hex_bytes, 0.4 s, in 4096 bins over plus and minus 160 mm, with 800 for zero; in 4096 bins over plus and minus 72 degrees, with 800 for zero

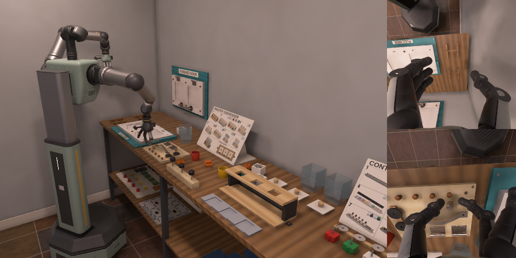R -308 727 1873, -1 100 1, -57 -1 82, 26, tips 0 -23 145, 23 103 129, 0 21 146, -23 102 129. L -724 346 2517, 0 100 -1, -42 1 91, 76, tips 0 48 145, 23 -46 147, 0 -46 146, -23 -46 147. Base. Camera 1619, 0 32 95, 100 0 0

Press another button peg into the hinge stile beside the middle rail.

7C67DF8CB800800800CA880080080080080080080080080080080080080080080080080080064B800800800800800800800800800800800800800800800
